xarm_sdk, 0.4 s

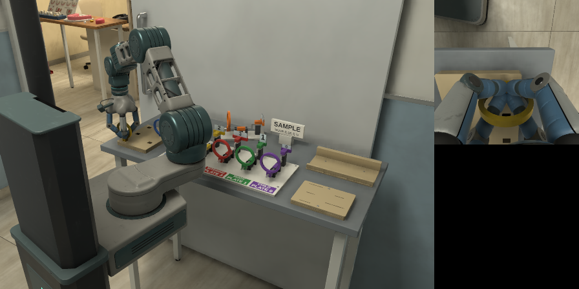R 328 407 45, 0 0 -100, 58 82 0, 3, tips 0 -12 156, 12 0 155, 0 11 156, -11 0 156. Base. Camera -461 -725 682, 68 58 -45, 65 -76 1
arm.set_servo_cartesian([328.2, 407.2, 45.0, 179.9, -0.1, 144.6])
arm.set_gripper_position(19)
arm.move_thumb(0.0, -11.7, 155.6)
arm.move_index(11.9, 0.0, 155.1)
arm.move_middle(0.0, 10.8, 155.5)
arm.move_ring(-10.9, 0.0, 155.6)
base.move(0.0, 0.0, 0.0)

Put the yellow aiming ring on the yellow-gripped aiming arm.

arm.set_servo_cartesian([333.4, 375.1, 85.6, 179.9, 0.0, 144.6])
arm.set_gripper_position(0)
arm.move_thumb(0.0, 9.3, 141.6)
arm.move_index(-17.8, 0.0, 132.5)
arm.move_middle(0.0, -20.8, 131.6)
arm.move_ring(21.2, 0.0, 131.7)
base.move(-0.2, 0.0, 0.0)
